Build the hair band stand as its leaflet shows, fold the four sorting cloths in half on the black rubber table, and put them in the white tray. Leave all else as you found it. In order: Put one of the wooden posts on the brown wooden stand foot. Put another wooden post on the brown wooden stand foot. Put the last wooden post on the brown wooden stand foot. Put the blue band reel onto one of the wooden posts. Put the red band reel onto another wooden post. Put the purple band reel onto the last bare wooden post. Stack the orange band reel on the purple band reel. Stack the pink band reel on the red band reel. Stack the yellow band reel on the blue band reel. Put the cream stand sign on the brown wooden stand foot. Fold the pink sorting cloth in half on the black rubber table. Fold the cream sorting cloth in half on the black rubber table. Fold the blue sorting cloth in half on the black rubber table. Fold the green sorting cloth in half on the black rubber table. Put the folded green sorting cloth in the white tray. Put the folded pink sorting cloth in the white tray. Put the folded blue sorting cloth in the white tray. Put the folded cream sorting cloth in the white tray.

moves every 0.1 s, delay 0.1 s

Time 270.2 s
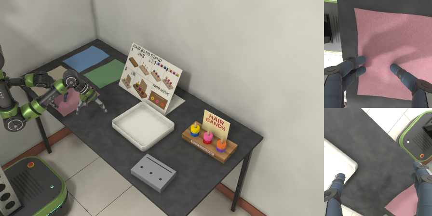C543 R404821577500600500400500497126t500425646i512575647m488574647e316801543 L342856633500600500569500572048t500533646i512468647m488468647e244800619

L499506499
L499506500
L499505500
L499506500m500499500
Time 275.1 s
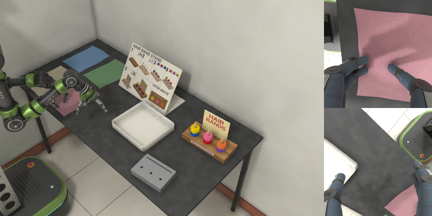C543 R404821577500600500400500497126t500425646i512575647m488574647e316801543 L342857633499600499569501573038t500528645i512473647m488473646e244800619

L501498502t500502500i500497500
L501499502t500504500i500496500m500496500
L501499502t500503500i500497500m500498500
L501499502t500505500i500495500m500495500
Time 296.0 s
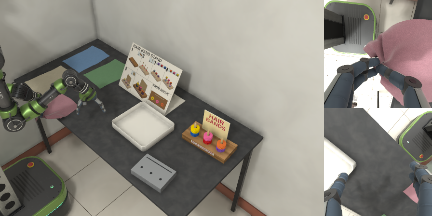C543 R403822580500600500400500494122t500431647i512569648m488569648e315801542 L319857608500600500569500573000t500504640i512495643m488493644e225800623

R481509522500492500500t500500499i500500499m500499499
R481509523500492500500t500503499i500498499m500497499
R481509523501491500500t500500498i500500498m500499498
R481509523501491500500t500506499i500495499m500494499
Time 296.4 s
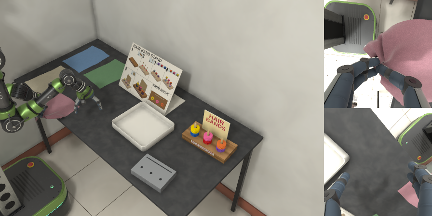C543 R398825586500600499401500486116t500433646i512567648m488566647e313801541 L318857608500600500569500573000t500504640i512495643m488493644e225800623

R481509523501491500500t500504500
R481509523500492500500t500505500i500492500m500495500
R481509523500492500500t500505500i500495500m500495500
R481509523500492500500i500495500m500495500
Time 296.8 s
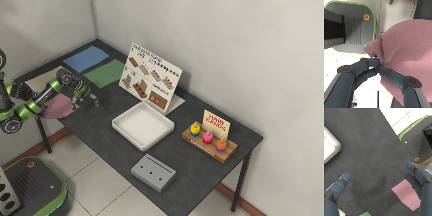C543 R392828594500600500403500477105t500438646i512561647m488560646e311800539 L318857608500600500569500573000t500504640i512495643m488493644e225800623

R481509523501491500500t500504500i500495500m500495500
R481509523501491500500t500505500i500495500m500494500
R481509523501491500500i500495500m500494500
R481509523500492500500t500508500i500495500m500494500
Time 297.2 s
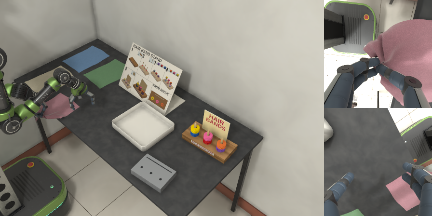C543 R386831601501600500405500468094t500444646i512555647m488554646e311800537 L318857608500600500569500573000t500504640i512495643m488493644e225800623

R481510523500492500500t500505500i500495500m500494500
R481510523500492500500t500505500i500495500m500494500
R481509523500492501500t500505500i500495500m500494500
R481509523501492501500t500505500i500491500m500495500
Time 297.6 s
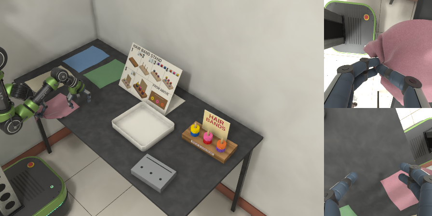C543 R381834608501600500408500460081t500450646i512549647m488547646e311800537 L318857608500600500569500573000t500504640i512495643m488493644e225800623

R481509522501491501500t500505500i500495500m500495500
R481509522501491500500t500505500i500495500m500495500
R482510520500492500500t500505500i500495500m500495500
R483512517500493500500t500505500i500495500m500495500
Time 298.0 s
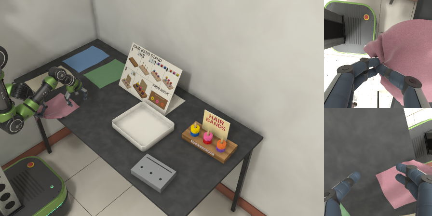C543 R375837615500600500413500451069t500456646i512543647m488542646e313800537 L318857608500600500569500573000t500504640i512495643m488493644e225800623

R484514514500493500500t500505500i500495500m500496500
R484515511500494501500t500508499i500494500m500494500
R485516509500494501500t500521495i500484497m500484497
R485516508500494501500t500503500i500498500m500498500
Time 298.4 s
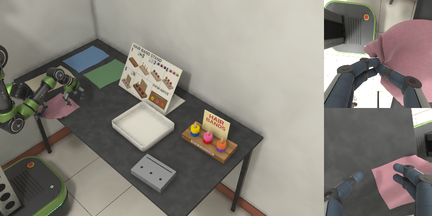C543 R370841621500600499417500445057t500463645i512537647m488536646e313800537 L318857608500600500569500573000t500504640i512495643m488493644e225800623

R485516508500494500500t500508499i500492499m500493499
R485516508500494500500t500493502i500503501m500504501
R486516508500494500500m500502501
R486516507500494501500t500496501i500502501m500502501
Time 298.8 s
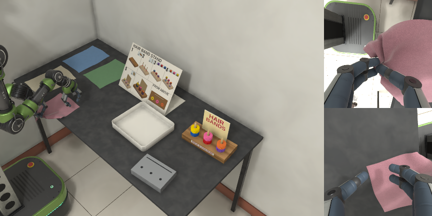C543 R366846623500600499420499440040t500472644i512529646m488529646e313800537 L318857608500600500569500573000t500504640i512495643m488493644e225800623

R488515506500494501500
R489513505500495501500
R492513504
R494512503
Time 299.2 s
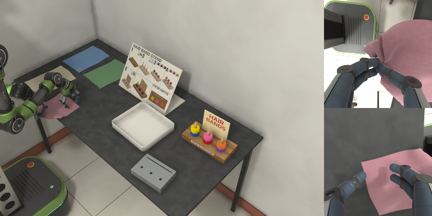C543 R362851626499600499424498435046t500468645i512531647m488531646e313800536 L318857608500600500569500573000t500504640i512495643m488493644e225800623

R496512502
R498512501
R499511500
R499509499
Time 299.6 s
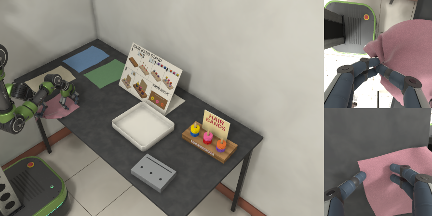C543 R360855627498600499425498434046t500468645i512531647m488531646e314800537 L318857608500600500569500573000t500504640i512495643m488493644e225800623

R499506499
R499504500
hold
R499503499
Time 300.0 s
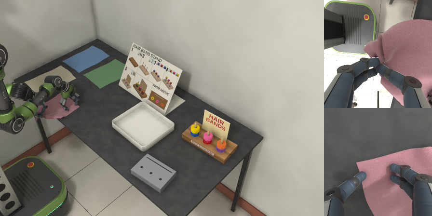C543 R361857627499600499425499434045t500469645i512531647m488531646e314800536 L318857608500600500569500573000t500504640i512495643m488493644e225800623

Rt500499501
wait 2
Rt500498501
hold
L500499500t500478486i500519490m500521489
L500498500t500480488i500517491m500519490
Lt500482490i500515493m500517492
Rt500497501 L500498500t500492497i500507497m500508497
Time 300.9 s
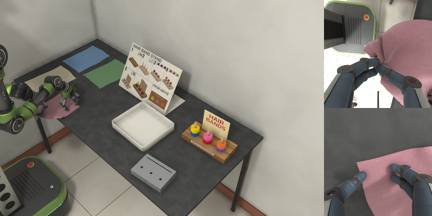C543 R361857627499600500425499434045t500469645i512531647m488531646e314800536 L318857608500600500569500573000t500504640i512495643m488493644e225800623

L501498500t500507504i500494502m500496502
L501497500t500512505i500490503m500492502
L501497501t500517505i500487503m500488502
Rt500497501 L500496501t500512503m500491502
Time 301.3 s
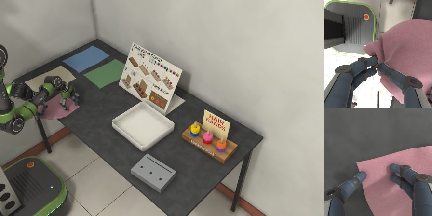C543 R361857627499600500425499434045t500469645i512531647m488531646e314800536 L319857608500600500569500573006t500512644i512489646m488489646e225800623

L500496501t500508501i500493501m500493501
L500495502t500503500
Rt500496501 L500495503t500503500i500496500m500495500
L500494504m500497500
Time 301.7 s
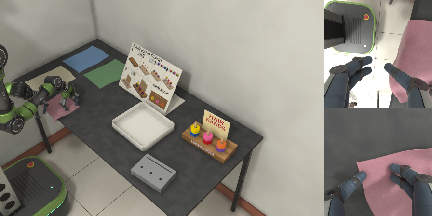C543 R361857627499600500425499434045t500469645i512531647m488531646e314800536 L319855608500600500569500573024t500521646i512480647m488480647e225800623

L500493504t500504500i500495500m500495500
L500491505
L499488507t500505500i500495500m500495500
L499483511
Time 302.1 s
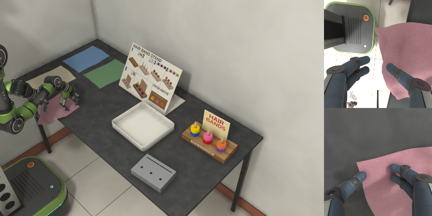C543 R360857627499600500425499434045t500469646i512531647m488531646e314800536 L319853610500600500569500573032t500525646i512476647m488476647e225800623

L498478514t500505500i500495500m500495500
L499475517
Rt500495501 L500477520t500504500i500496500m500496500
L503482524500499500500
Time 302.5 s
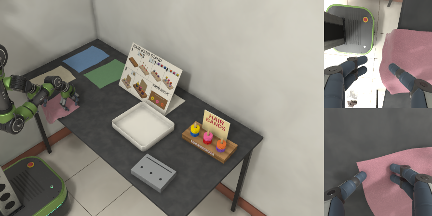C543 R360857627499600500425499434045t500468646i512531647m488531646e314800536 L319846614500600500569500573042t500530646i512471647m488471647e224800622

L507488529
L512494535
L515498539500499500500
L517501542500498500500
